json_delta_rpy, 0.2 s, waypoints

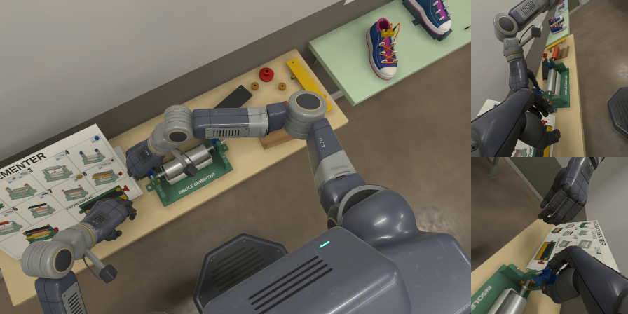R 478 109 998, 15 3 -99, -6 100 2, 17, tips 15 31 124, 21 64 125, 4 63 125, -13 58 122, -27 61 109. L 362 222 1040, 0 0 -100, -51 86 0, 34, tips 15 -22 125, 21 -71 126, 4 -71 126, -12 -72 122, -27 -74 109. Base. Camera 140 46 1908, 26 -18 -95, -49 -87 2

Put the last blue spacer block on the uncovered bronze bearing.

{"right": {"position": {"x": -0.9, "y": 1.1, "z": -21.7}, "rotation": {"roll": 0.5, "pitch": 0.0, "yaw": 0.0}, "grip": 0.02, "thumb": {"thumb_x": 0.6, "thumb_y": 15.3, "thumb_z": -4.6}, "index": {"index_x": -0.5, "index_y": -8.7, "index_z": -2.8}, "middle": {"middle_x": 0.2, "middle_y": -5.6, "middle_z": -2.0}, "ring": {"ring_x": 0.1, "ring_y": -0.7, "ring_z": -0.4}, "little": {"little_x": -0.1, "little_y": -0.1, "little_z": 0.0}}, "left": {"position": {"x": 0.2, "y": 0.0, "z": -0.1}, "thumb": {"thumb_x": 0.0, "thumb_y": -0.1, "thumb_z": 0.0}, "index": {"index_x": 0.0, "index_y": -0.1, "index_z": 0.0}, "middle": {"middle_x": 0.0, "middle_y": 0.5, "middle_z": 0.2}, "ring": {"ring_x": 0.0, "ring_y": -0.1, "ring_z": 0.2}, "little": {"little_x": 0.1, "little_y": -0.2, "little_z": 0.0}}}
